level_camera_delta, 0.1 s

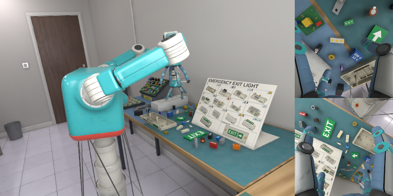R 122 180 1023, 0 100 0, -17 0 99, 126, tips 0 -73 123, 72 0 123, 0 72 123, -72 0 123. L 170 358 1356, -1 100 0, 62 0 -79, 86, tips 0 50 123, 96 0 109, 0 -50 123, -96 0 109. Base. Camera 486, -3 25 97, 99 11 0

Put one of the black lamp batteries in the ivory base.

R501500500 L500500500t500500500i500500500m500500500r500500500 B494500504
